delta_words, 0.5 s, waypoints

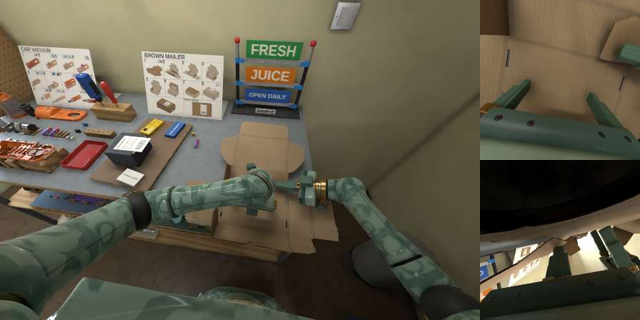R 142 523 319, -89 35 30, -33 -1 -94, 0. L 44 539 249, 4 97 25, 98 0 -17, 110. Base. Head 8 50. Camera 1336, 0 77 64, 100 0 0

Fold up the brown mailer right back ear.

R right 10 up 11 near 10 ccw 3 L down 6 tipaway 0 open 1 B500500500
